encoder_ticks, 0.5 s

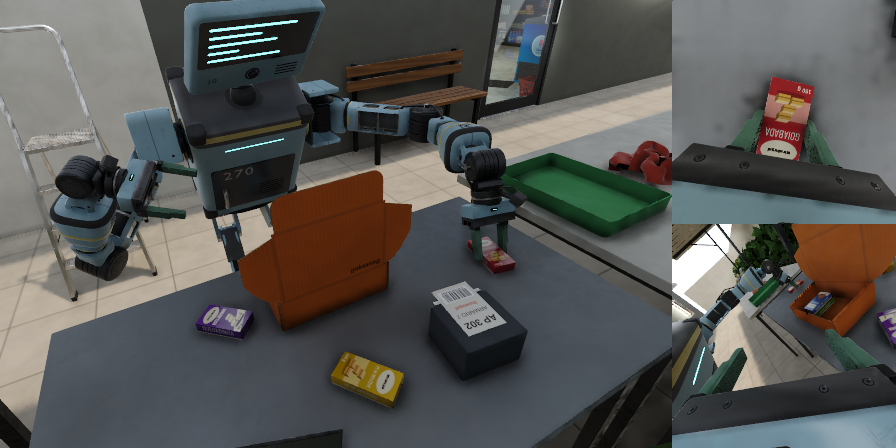R joints 52 38 24 140 -72 85 10, 379 -217 208, 33 90 -28, 83 -42 -37, 110. L joints 122 47 -88 66 -94 67 7, 707 392 19, 37 -8 -93, -20 -98 0, 54. Torso joints 293. Base. Camera 1186 -231 572, -76 35 -54, 45 89 -6
2638,2477,2321,3639,1223,3017,2161,110,3432,2587,1044,2794,979,2813,2129,54,293,0,0,2048

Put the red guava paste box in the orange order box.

2638,2477,2322,3640,1224,3017,2161,110,3479,2612,1050,2908,962,2870,2225,51,293,0,0,2048
